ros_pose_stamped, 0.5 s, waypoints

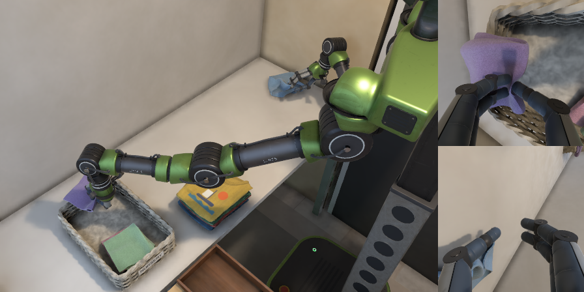R 510 -349 948, 51 60 -62, 27 57 78, 30, tips 0 -24 146, 12 23 147, -12 22 147. L 705 578 929, 51 -3 -86, -86 5 -51, 1, tips 0 10 143, 12 -8 144, -12 -9 144. Base. Camera -140 978 2050, 44 -54 -72, -77 -64 1
right_pose: {position: {x: 0.5105, y: -0.3486, z: 0.9476}, orientation: {x: 0.238, y: 0.867, z: 0.396, w: 0.186}}
right_gripper: {position: 0.0297}
right_thumb: {thumb_x: 0.0000, thumb_y: -0.0242, thumb_z: 0.1457}
right_index: {index_x: 0.0115, index_y: 0.0229, index_z: 0.1468}
right_middle: {middle_x: -0.0115, middle_y: 0.0223, middle_z: 0.1471}
left_pose: {position: {x: 0.7049, y: 0.5775, z: 0.9293}, orientation: {x: -0.660, y: 0.703, z: -0.192, w: 0.180}}
left_gripper: {position: 0.0009}
left_thumb: {thumb_x: 0.0000, thumb_y: 0.0098, thumb_z: 0.1427}
left_index: {index_x: 0.0115, index_y: -0.0077, index_z: 0.1437}
left_middle: {middle_x: -0.0115, middle_y: -0.0087, middle_z: 0.1444}
base: {forward: 0.0000, left: 0.0000, turn_left: 0.000}

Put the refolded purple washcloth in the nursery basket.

right_pose: {position: {x: 0.5105, y: -0.3487, z: 0.9475}, orientation: {x: 0.238, y: 0.867, z: 0.396, w: 0.186}}
right_gripper: {position: 0.0298}
right_thumb: {thumb_x: 0.0000, thumb_y: -0.0240, thumb_z: 0.1456}
right_index: {index_x: 0.0115, index_y: 0.0230, index_z: 0.1468}
right_middle: {middle_x: -0.0115, middle_y: 0.0216, middle_z: 0.1470}
left_pose: {position: {x: 0.6562, y: 0.5880, z: 0.9147}, orientation: {x: -0.668, y: 0.715, z: -0.152, w: 0.141}}
left_gripper: {position: 0.0000}
left_thumb: {thumb_x: 0.0000, thumb_y: -0.0143, thumb_z: 0.1279}
left_index: {index_x: 0.0115, index_y: 0.0100, index_z: 0.1351}
left_middle: {middle_x: -0.0115, middle_y: 0.0104, middle_z: 0.1346}
base: {forward: 0.0000, left: -0.0001, turn_left: 0.000}
